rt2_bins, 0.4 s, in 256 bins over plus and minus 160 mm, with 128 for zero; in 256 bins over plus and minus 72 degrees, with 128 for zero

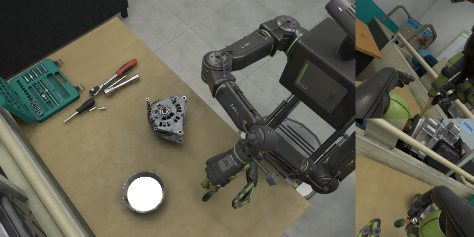R 573 22 982, 6 3 -100, 95 -31 5, 15, tips 15 31 124, 23 59 125, 6 64 125, -10 43 56, -22 42 51. L 544 33 942, 96 -26 -5, -26 -96 -10, 96, tips 15 12 123, 21 -104 125, 4 -106 125, -13 -107 122, -28 -103 103. Camera 855 181 1968, -30 -37 -88, -76 65 -1

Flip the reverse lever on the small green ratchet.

0 128 128 136 128 128 128 255 128 128 128 128 128 128 128 128 128 128 128 128 128 128 128 139 128 129 127 121 105 59 128 115 130 128 139 129 128 139 128 128 138 128 128 136 133
